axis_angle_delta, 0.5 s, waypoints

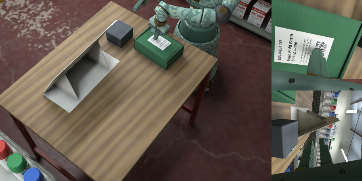R 478 -202 177, 99 6 -12, 10 33 94, 13. L 521 -26 93, 5 -12 -99, -7 -99 12, 0. Base. Camera 1593 639 1459, -44 -33 -84, -61 80 1

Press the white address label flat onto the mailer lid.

right position: 0.0 0.0 0.0
left position: -0.1 -2.2 -0.5; rotation: -0.85 -0.48 -0.20 0.2
base: 0.0 0.0 0.0
